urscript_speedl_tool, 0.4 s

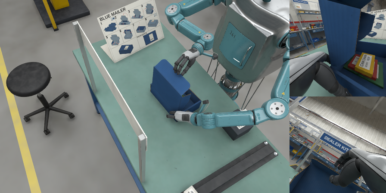R 177 862 727, -46 66 -59, -60 -72 -35, 31, tips 15 24 124, 21 69 125, 4 70 125. L 193 1088 625, 0 82 57, 100 0 0, 96, tips 15 12 123, 21 -92 127, 4 -107 125. Base. Camera 1135, 0 83 56, 100 0 0

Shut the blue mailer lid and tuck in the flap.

speedl(in_tool([-0.020, 0.084, -0.056, 0.94, 0.30, 0.36]), a=5) # right
rq_move(175) # right
set_thumb([0.000, 0.000, 0.000]) # right
set_index([0.000, 0.000, 0.000]) # right
set_middle([0.003, -0.002, -0.001]) # right
speedl(in_tool([0.000, 0.000, 0.000, 0.00, 0.00, 0.00]), a=5) # left
rq_move(0) # left
set_thumb([0.000, 0.000, 0.000]) # left
set_index([0.000, -0.003, 0.002]) # left
set_middle([0.000, 0.000, 0.000]) # left
set_base([0.000, 0.000, 0.000])
